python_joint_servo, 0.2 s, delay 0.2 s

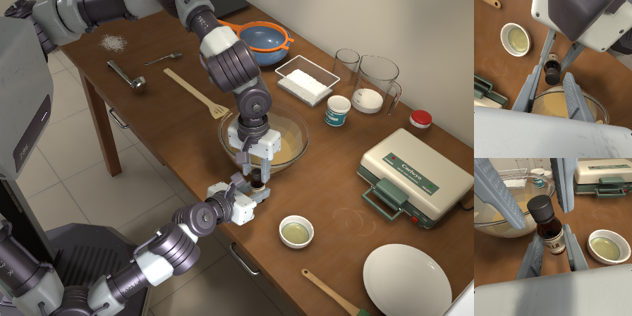R joints 37 23 -40 99 -35 -25 -141, 630 37 89, 61 72 -34, 79 -59 18, 33. L joints 113 6 -120 76 -59 23 -135, 614 31 140, 13 -11 -99, -87 46 -17, 40. Torso joints 621. Camera 590 -590 912, -3 66 -76, 99 10 5
right.servo_j([0.649, 0.399, -0.694, 1.723, -0.608, -0.442, -2.459])
right.gripper.move(0.033)
left.servo_j([1.975, 0.112, -2.099, 1.322, -1.037, 0.408, -2.363])
left.gripper.move(0.040)
torso.move(0.621)

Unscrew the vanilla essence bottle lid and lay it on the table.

right.gripper.move(0.000)
left.servo_j([1.968, 0.118, -2.095, 1.332, -1.029, 0.396, -2.357])
left.gripper.move(0.000)
